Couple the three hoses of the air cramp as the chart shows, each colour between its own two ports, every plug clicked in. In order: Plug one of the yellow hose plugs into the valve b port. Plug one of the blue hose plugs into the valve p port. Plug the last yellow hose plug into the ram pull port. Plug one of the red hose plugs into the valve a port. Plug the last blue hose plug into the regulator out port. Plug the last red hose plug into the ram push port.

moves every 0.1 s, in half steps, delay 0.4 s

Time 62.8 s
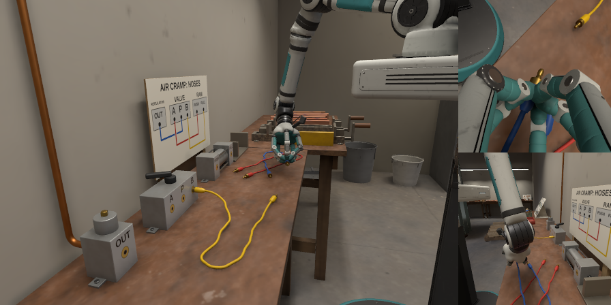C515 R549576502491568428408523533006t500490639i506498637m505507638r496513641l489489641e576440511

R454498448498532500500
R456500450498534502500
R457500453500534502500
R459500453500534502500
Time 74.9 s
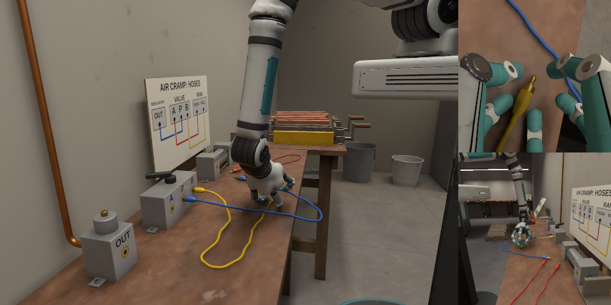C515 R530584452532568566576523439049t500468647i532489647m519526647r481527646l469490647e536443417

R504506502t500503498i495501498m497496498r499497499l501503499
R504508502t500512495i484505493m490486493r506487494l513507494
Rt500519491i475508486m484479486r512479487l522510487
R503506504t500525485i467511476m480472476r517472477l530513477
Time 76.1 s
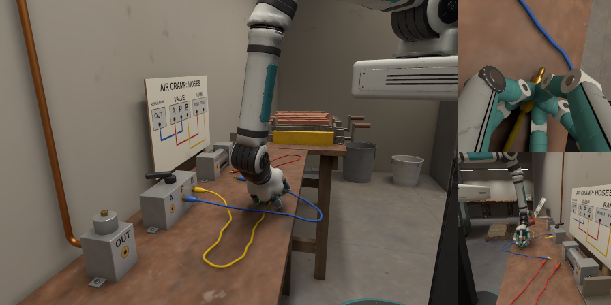C515 R530588452532568566576523439006t500491639i507498637m505507638r497513641l489489641e535447417

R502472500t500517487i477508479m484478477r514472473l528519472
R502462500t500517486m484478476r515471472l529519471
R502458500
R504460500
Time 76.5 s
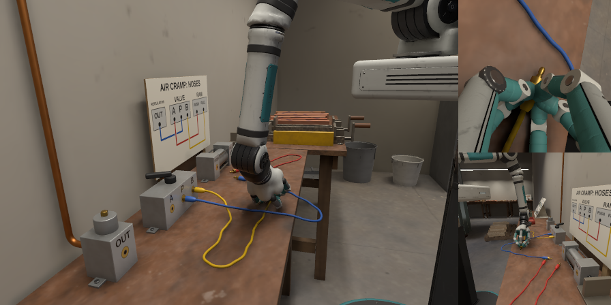C515 R530587452532568566576523439005t500491639i507498637m505507638r497513641l489489641e535446417

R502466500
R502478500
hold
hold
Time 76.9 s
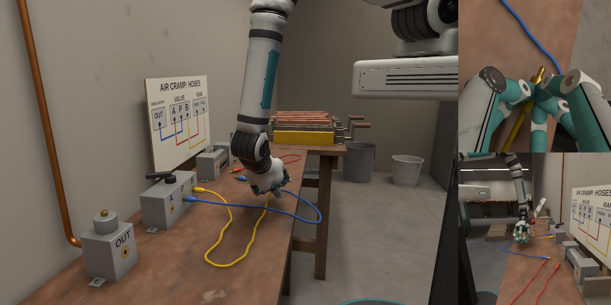C515 R530580452532568566576523439005t500491639i507498637m505507638r497513641l489489641e537440418

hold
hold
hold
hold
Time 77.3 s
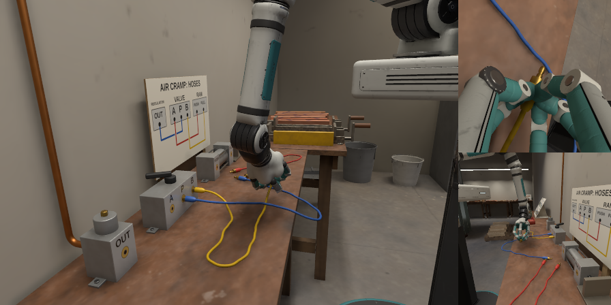C515 R530576452532568566576523439005t500491639i507498637m505507638r497513641l489489641e539436418

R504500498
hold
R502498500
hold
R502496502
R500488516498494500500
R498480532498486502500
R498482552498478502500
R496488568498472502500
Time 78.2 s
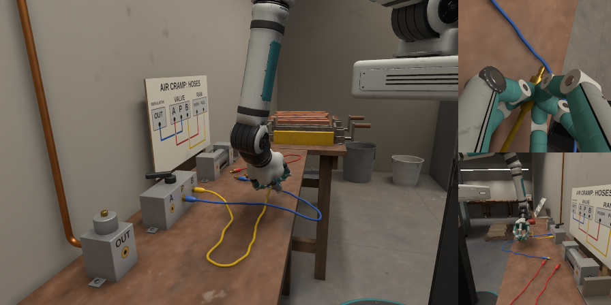C515 R530576452532568566576523439005t500491639i507498637m505507638r497513641l489489641e539436418

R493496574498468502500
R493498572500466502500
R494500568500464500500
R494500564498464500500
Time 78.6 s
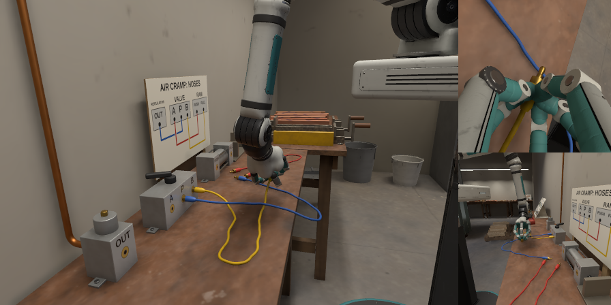C515 R529574459526569568581522446005t500491639i507498637m505507638r497513641l489489641e539432422

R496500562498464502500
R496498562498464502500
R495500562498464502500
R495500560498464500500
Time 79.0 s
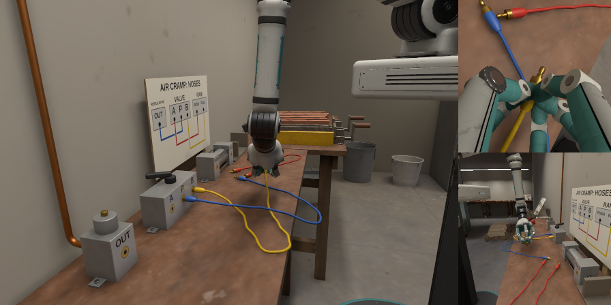C515 R527574474508570571592522468005t500491639i507498637m505507638r497513641l489489641e539429432

R497500560498464500500
R497500560498464500500
R497500558496464500500
R495500558496464500500
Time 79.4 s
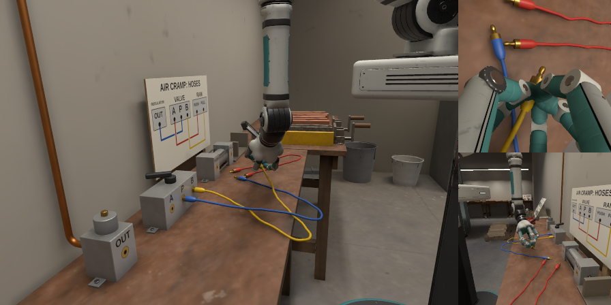C515 R524574490487572569598521496005t500491639i507498637m505507638r497513641l489489641e540427448

R495500560498464500500
R495500562498464500500
R495500562498464500500
R494498564498464500500
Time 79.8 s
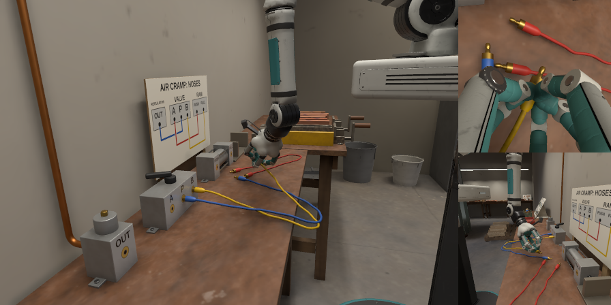C515 R522575502471573561595520522005t500491639i507498637m505507638r497513641l489489641e545427465

R494498566498464500500
R494500566498464500500
R492500568498466500500
R490500569498466498500
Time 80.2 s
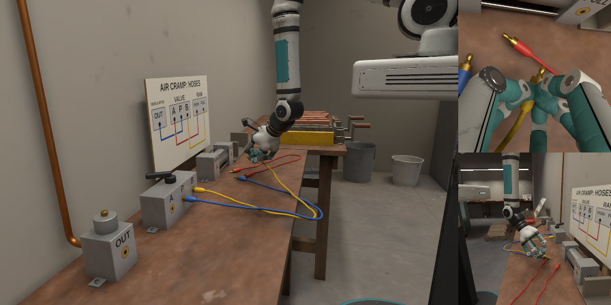C515 R520575514458575552588520543005t500491639i507498637m505507638r497513641l489489641e551427479

R490502565498470498500
R489506559498474500500
R488508547498478500500
R487508537500484498500
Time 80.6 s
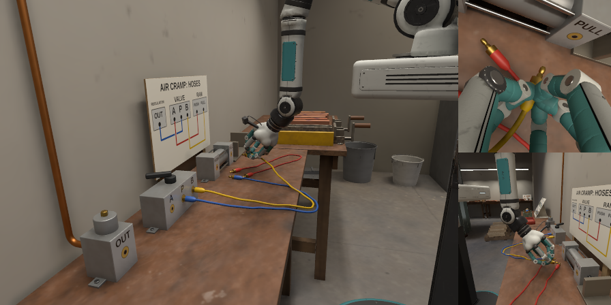C515 R518576528447575538574520564005t500491639i507498637m505507638r497513641l489489641e562427494

R487508525500488498500
R488506515500492500500
R493504507
hold
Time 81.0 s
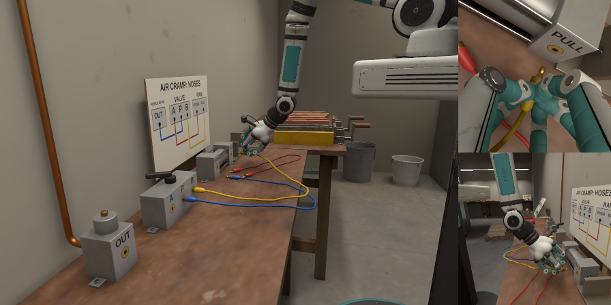C515 R515577540441577526560520577005t500491639i507498637m505507638r497513641l489489641e569431502

hold
R502496498
hold
R498498500502496502500
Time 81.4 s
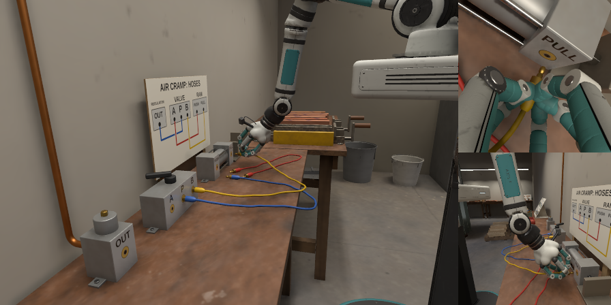C515 R512579544440577522555519581005t500491639i507498637m505507638r497513641l489489641e570434504

R494500499501494506500
R490500501
R488500503
R488498503
R490498503
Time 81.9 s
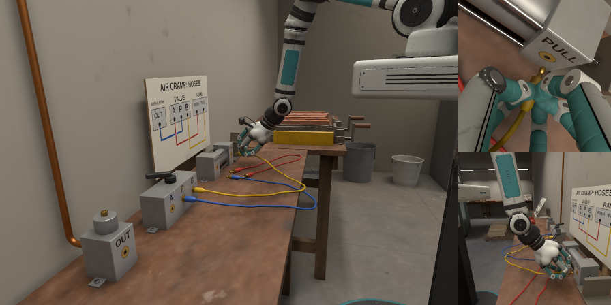C515 R512579544439576522554520582005t500491639i507498637m505507638r497513641l489489641e570434504

R489498505
R489498505
R488496503
R485496504
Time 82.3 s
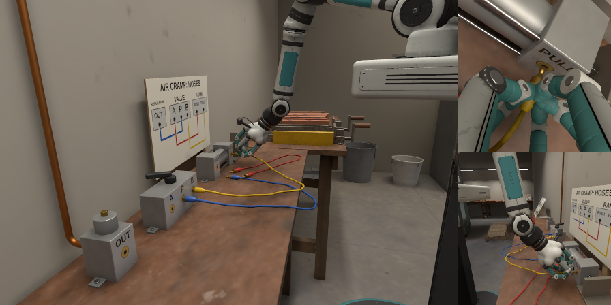C515 R509579545438575521553520582005t500491639i507498637m505507638r497513641l489489641e569436504

R483496506
R483498504
R481496506
R479496508
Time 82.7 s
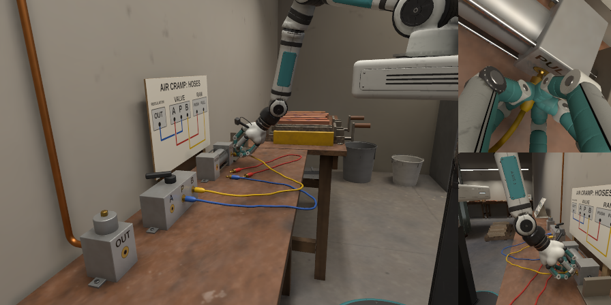C515 R507579546438575521553520582005t500491639i507498637m505507638r497513641l489489641e568436504

R477496507m485478477
R475496507
Rr515471471
R481496506
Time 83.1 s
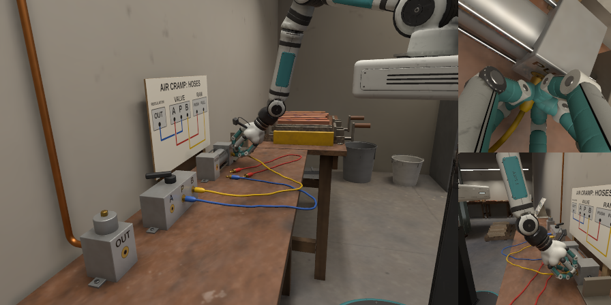C515 R505580546438576521553520582005t500491639i507498637m504507638r496513641l489489642e567437504

R487496505
R496496502
R502496498
R506496497
